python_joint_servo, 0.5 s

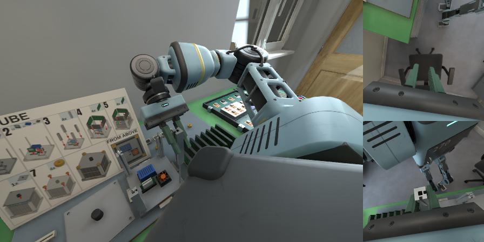R joints -31 120 71 119 153 -100 80, 290 -233 1043, -72 25 -65, 34 94 -2, 19. L joints 149 79 -83 122 116 -116 126, 346 381 1083, 0 0 -100, -97 25 0, 26. Torso joints 365. Base. Head -55 38. Camera 178 -71 1278, 45 -65 -62, -82 -57 0
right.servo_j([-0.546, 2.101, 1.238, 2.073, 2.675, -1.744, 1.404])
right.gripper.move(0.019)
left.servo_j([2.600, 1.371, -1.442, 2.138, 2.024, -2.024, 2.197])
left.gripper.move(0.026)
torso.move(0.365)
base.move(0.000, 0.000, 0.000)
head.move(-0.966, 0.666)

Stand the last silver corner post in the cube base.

right.servo_j([-0.567, 2.095, 1.215, 2.097, 2.627, -1.706, 1.383])
right.gripper.move(0.000)
